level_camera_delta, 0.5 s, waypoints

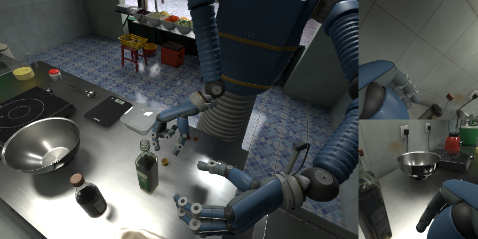R -11 615 446, -12 84 -52, -97 0 23, 31, tips 26 35 198, 27 114 200, 11 70 120, -19 65 107. L 75 479 229, -79 34 51, 54 0 84, 99, tips 26 -12 198, 37 -137 200, 7 -137 199, -22 -138 194. Camera 708, 5 71 71, 100 -7 0

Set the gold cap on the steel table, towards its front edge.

R510441539501500500501t500500500i500499500m500500500r500500500 L500500500500500500501t500500500i500499500r500500500
